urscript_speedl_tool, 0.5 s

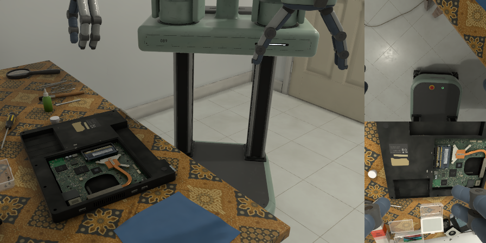R -220 207 773, -8 98 -17, 56 -10 -82, 69, tips 0 -48 146, 12 37 147, -12 37 147. L 213 201 627, 0 100 0, -99 0 12, 126, tips 0 75 145, 12 -74 147, -12 -74 147. Camera 465, 0 47 88, 100 0 0

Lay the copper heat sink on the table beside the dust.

speedl(in_tool([0.018, 0.149, 0.095, -0.21, -0.16, 1.10]), a=5) # right
rq_move(165) # right
set_thumb([0.000, 0.025, 0.000]) # right
set_index([0.000, -0.004, 0.000]) # right
set_middle([0.000, -0.004, 0.000]) # right
speedl(in_tool([0.000, 0.000, 0.000, 0.00, 0.00, 0.00]), a=5) # left
rq_move(0) # left
set_thumb([0.000, 0.000, 0.000]) # left
set_index([0.000, 0.000, 0.000]) # left
set_middle([0.000, 0.000, 0.000]) # left
